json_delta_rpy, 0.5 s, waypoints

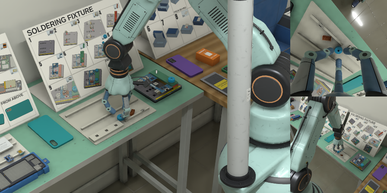R 427 157 843, 0 -1 -100, -25 97 0, 30, tips 0 -23 146, 19 12 146, -20 12 146. Base. Camera -574 972 1841, 59 -55 -59, -68 -74 1

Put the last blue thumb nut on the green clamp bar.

{"arm": {"position": {"x": 0.4, "y": -1.5, "z": -22.6}, "rotation": {"roll": 0.1, "pitch": -0.1, "yaw": -0.1}, "thumb": {"thumb_x": 0.0, "thumb_y": -0.1, "thumb_z": 0.0}, "index": {"index_x": 0.1, "index_y": -0.3, "index_z": -0.1}, "middle": {"middle_x": -0.1, "middle_y": 0.1, "middle_z": 0.0}}}
